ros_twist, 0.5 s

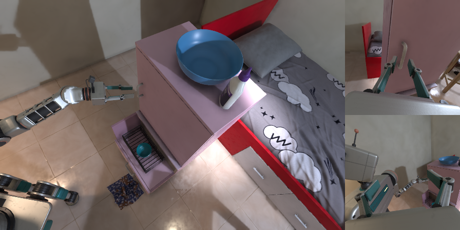R 378 -110 1425, -27 96 -7, 96 27 -2, 144. L 500 706 858, 90 41 -15, 41 -91 0, 38. Camera 700 231 1612, 4 47 -88, 98 17 14

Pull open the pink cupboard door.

right_twist: {linear: {x: 0.000, y: 0.000, z: 0.000}, angular: {x: 0.00, y: 0.00, z: 0.00}}
right_gripper: {position: 0.144}
left_twist: {linear: {x: 0.053, y: 0.025, z: -0.012}, angular: {x: 0.00, y: 0.00, z: 0.00}}
left_gripper: {position: 0.038}
